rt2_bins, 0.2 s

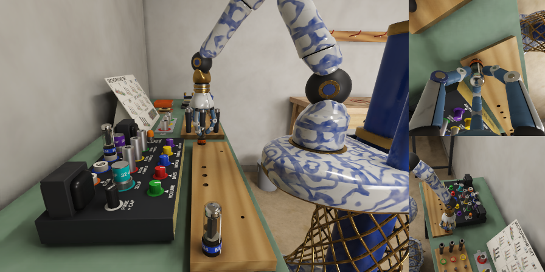R 405 -193 79, -1 0 -100, -57 82 1, 25, tips 0 -21 146, 18 10 147, -18 10 147. Base. Camera 435 577 318, -5 -95 -32, -100 5 1

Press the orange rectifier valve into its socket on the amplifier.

0 128 128 129 128 128 128 236 128 128 128 128 128 128 128 128 128 128 128 128
